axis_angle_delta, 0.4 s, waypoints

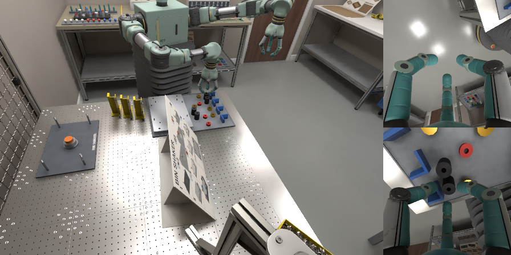R 442 71 74, 0 0 -100, -95 -33 0, 38, tips 0 -27 146, 23 13 146, -23 14 146. L 556 365 295, 0 0 -100, -35 -94 0, 37, tips 0 27 146, 23 -13 147, -23 -13 146. Base. Camera 1252 -613 767, -59 43 -69, 54 84 6

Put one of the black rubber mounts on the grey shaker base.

right position: -0.5 -0.1 -1.8; rotation: -0.03 0.03 -1.00 2.5; gripper: 3.8; thumb: 0.0 0.0 0.0; index: 0.0 0.0 0.0; middle: 0.0 0.0 0.0
left rotation: -0.13 0.99 0.01 0.1; gripper: 3.7; index: -0.1 0.1 0.0; middle: 0.0 0.0 0.0
base: 0.0 0.0 0.0
